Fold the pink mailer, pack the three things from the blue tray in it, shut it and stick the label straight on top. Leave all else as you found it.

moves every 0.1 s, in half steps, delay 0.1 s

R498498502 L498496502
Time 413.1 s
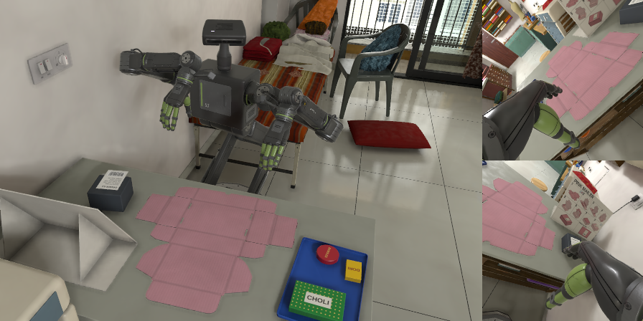C533 R451673582501600500452500412096t515488623i521606624m504606625r487607622l472604602e396639641 L532685543500600500548500588096t515512623i521394624m504394625r487393622l472396602e593684596

R498494502 L498492502
R500484504e502486498 L500484502e502484502
R500470504e502470498 L500470502e504468504
R500456502e502458500 L498456502e502458502
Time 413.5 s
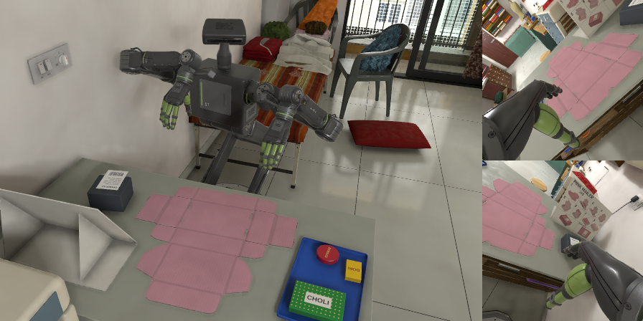C533 R451671582501600500452500412096t515488623i521606624m504606625r487607622l472604602e396638641 L533683542500600501548500588096t515512623i521394624m504394625r487393622l472396602e593683596

R498448502e504454500 L498446502e494460494
R498450502e504456500 L498448502e496460496
R500456502e502458500 L498454502e500460500
R500460504e502460498 L500458504e502462502
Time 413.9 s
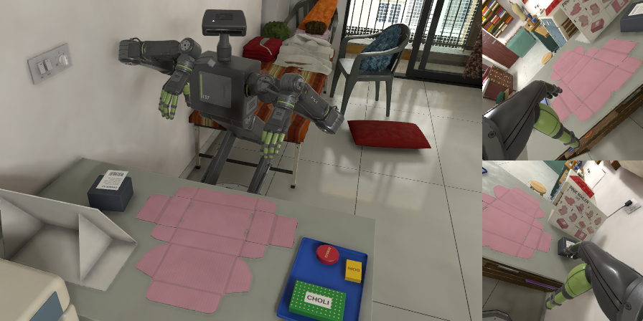C533 R451660582501600500452500412096t515488623i521606624m504606625r487607622l472604602e396628642 L532672542500600500548500588096t515512623i521394624m504394625r487393622l472396602e592674595

R500458504e500460498 L500458504e502460502
R498456502e502460498 L498456502e502458502
R498458502e502460498 L498456502e502458502
R500460504e502460498 L498458502e502458502
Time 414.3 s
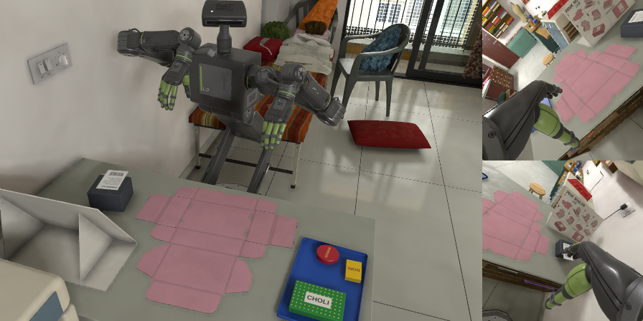C533 R451651582501600500452500412096t515488623i521606624m504606625r487607622l472604602e396619642 L532663542500600500548500588096t515512623i521394624m504394625r487393622l472396602e592665595

R500458504e502458500 L498458502e502458502
R498458504e502460500 L500458504e502460502
R498462504e500464498 L500462504e504462504
R500474502e498468496 L500472502e510460510
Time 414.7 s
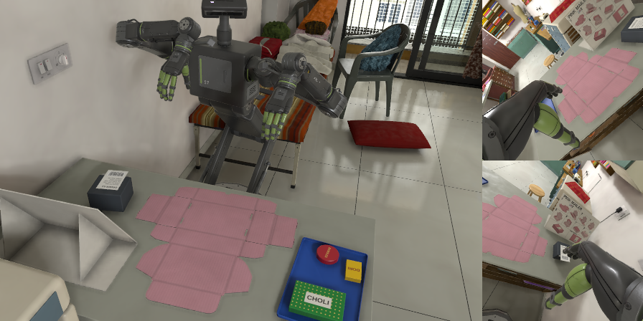C533 R451643582501600500452500412096t515488623i521606624m504606625r487607622l472604602e396610642 L533655543500600500548500588096t515512623i521394624m504394625r487393622l472396602e592656595

R500486502 L498484502
hold
hold
hold
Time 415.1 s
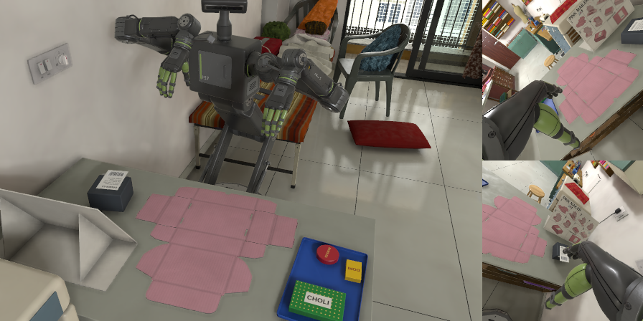C533 R451641582501600500452500412096t515488623i521606624m504606625r487607622l472604602e396606641 L532653542500600500548500588096t515512623i521394624m504394625r487393622l472396602e593651596

L500496504
hold
B500505502
B501515507
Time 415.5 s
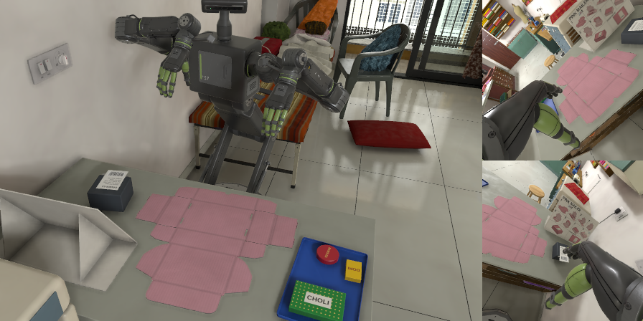C533 R451640582501600500453500412096t515488623i521606624m504606625r487607622l472604602e396606641 L533652543500600500548500588096t515512623i521394624m504394625r487393622l472396602e593651596

B502526513
B502536517
B502544521
B502550524
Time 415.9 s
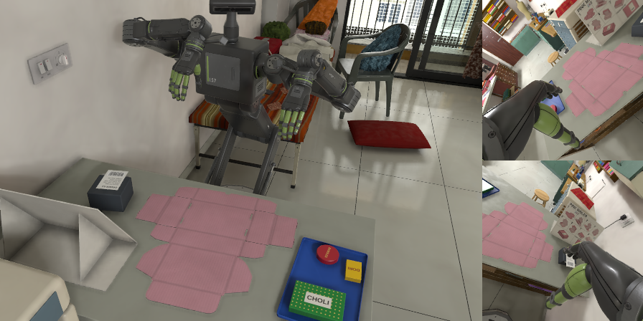C533 R465640574501600500456500410096t515488623i521606624m504606625r487607622l472604602e406606633 L548652538500600500544500590096t515512623i521394624m504394625r487393622l472396602e605651595

B503552525
B503552525
B502550524
R493498505 B502546521
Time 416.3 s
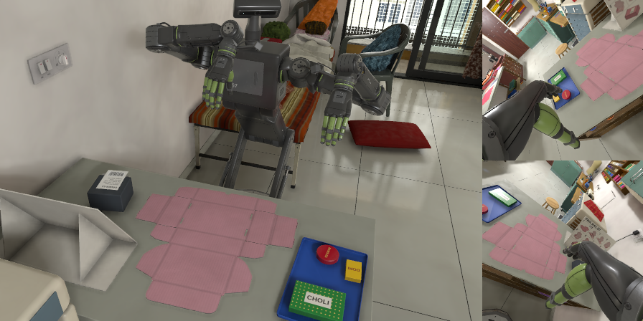C533 R495640561501600500463500407096t515488623i521606624m504606625r487607622l472604602e430606615 L580653531500600501537500593096t515512623i521394624m504394625r487393622l472396602e631651592

B502538518
B502529514
B501519510
B500508504
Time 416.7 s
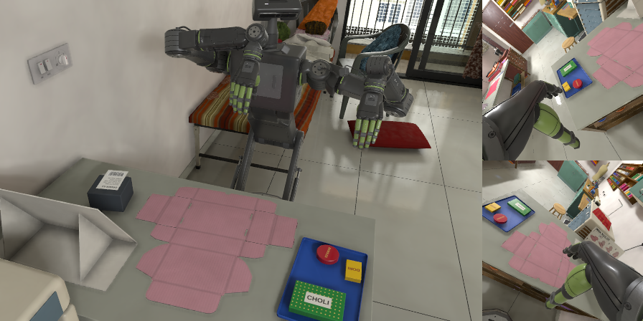C533 R514640553500600500468500405096t515488623i521606624m504606625r487607622l472604602e448606604 L602653528499600500532500595096t515512623i521394624m504394625r487393622l472396602e651651591

hold
hold
hold
hold
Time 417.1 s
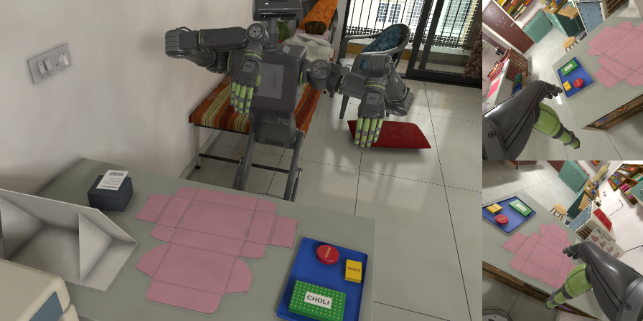C533 R514640554501600500468500405096t515488623i521606624m504606625r487607622l472604602e450606602 L601652529500600500532500595096t515512623i521394624m504394625r487393622l472396602e653651591

hold
hold
hold
hold
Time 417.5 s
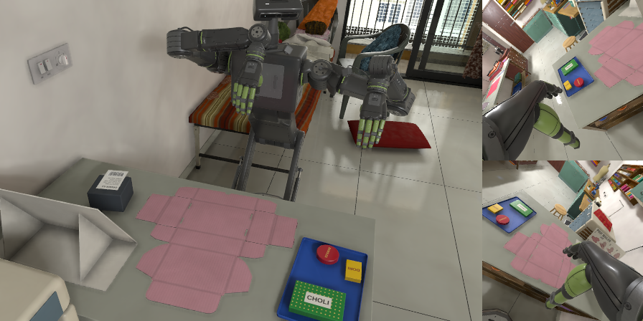C533 R515640553501600500468500405096t515488623i521606624m504606625r487607622l472604602e451606602 L603653528500600500532500595096t515512623i521394624m504394625r487393622l472396602e653651592

hold
E499500
E483506
E455515
